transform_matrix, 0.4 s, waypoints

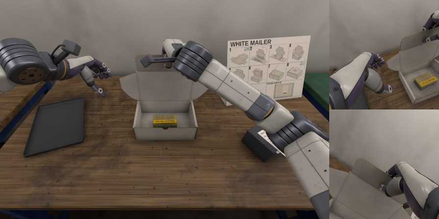R 651 -4 264, 52 18 -84, 83 10 54, 0, tips 15 36 124, 22 51 125, 4 50 124, -12 48 122, -28 49 109. L 565 199 238, 17 -42 -89, -98 -3 -17, 72, tips 15 -3 124, 21 -90 125, 4 -91 125, -13 -91 121, -27 -90 109. Base. Head 0 45. Camera 131 0 548, 71 0 -71, 0 -100 0
right matrix: -0.182 0.835 0.520 0.651 0.979 0.104 0.176 -0.004 0.093 0.541 -0.836 0.264; gripper: 0.000; thumb: 0.015 0.036 0.124; index: 0.022 0.051 0.125; middle: 0.004 0.050 0.124; ring: -0.012 0.048 0.122; little: -0.028 0.049 0.109
left matrix: -0.044 -0.985 0.169 0.565 -0.905 -0.033 -0.424 0.199 0.423 -0.171 -0.890 0.238; gripper: 0.072; thumb: 0.015 -0.003 0.124; index: 0.021 -0.090 0.125; middle: 0.004 -0.091 0.125; ring: -0.013 -0.091 0.121; little: -0.027 -0.090 0.109
base: 0.000 0.000 0.000
head: 0.000 0.785

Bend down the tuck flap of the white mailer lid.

right matrix: -0.202 0.612 0.765 0.640 0.979 0.103 0.175 -0.004 0.028 0.784 -0.620 0.258; thumb: 0.018 0.056 0.116; index: 0.020 0.039 0.121; middle: 0.004 0.046 0.123; ring: -0.012 0.047 0.122
left matrix: -0.043 -0.985 0.169 0.566 -0.905 -0.033 -0.424 0.199 0.423 -0.171 -0.890 0.238; gripper: 0.073; index: 0.021 -0.091 0.125; little: -0.027 -0.092 0.109
